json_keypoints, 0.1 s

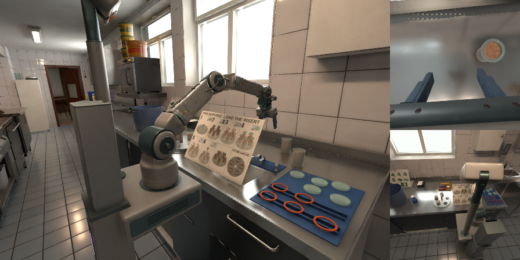R 806 -21 162, 38 1 -92, 1 -100 -1, 76. Base. Camera -233 -610 429, 59 76 -25, 79 -62 -3
{"arm": {"points": [760.7, -21.9, 272.7, 806.1, 27.0, 162.0, 806.7, -69.1, 161.5]}, "base": [0.0, 0.0, 0.000]}

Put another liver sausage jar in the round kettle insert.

{"arm": {"points": [787.1, -69.0, 259.8, 845.1, -25.3, 152.8, 837.4, -121.1, 152.7]}}
